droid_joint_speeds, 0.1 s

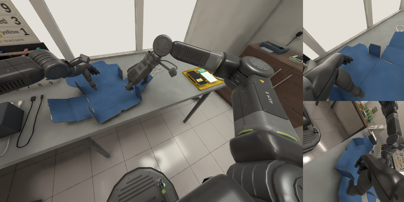R joints 107 49 -88 98 114 -63 -64, 536 -145 80, 27 1 -96, -22 97 -5, 26, tips 16 18 107, 16 75 107, 6 43 75, -10 40 66, -21 39 60. L joints 111 27 -104 81 76 -39 58, 678 37 56, 2 -32 -95, -98 20 -8, 96, tips 15 12 123, 21 -106 124, 4 -106 125, -13 -107 121, -28 -104 102. Torso joints 140. Base. Head -24 40. Camera 187 -35 445, 53 -31 -79, -40 -91 9

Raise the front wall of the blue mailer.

[-0.07, 0.00, -0.02, 0.02, -0.05, 0.07, -0.02, 0.77, -0.001, 0.041, -0.010, 0.001, -0.041, 0.000, 0.000, 0.000, 0.000, 0.000, 0.000, 0.000, 0.000, 0.000, 0.000, 0.00, 0.00, 0.00, 0.00, 0.00, 0.00, 0.00, 0.00, 0.000, 0.000, 0.000, 0.000, 0.000, 0.000, 0.000, 0.000, 0.000, 0.000, 0.000, 0.000, 0.000, 0.000, 0.000, 0.000, 0.000, 0.000, 0.00, 0.00, 0.00]
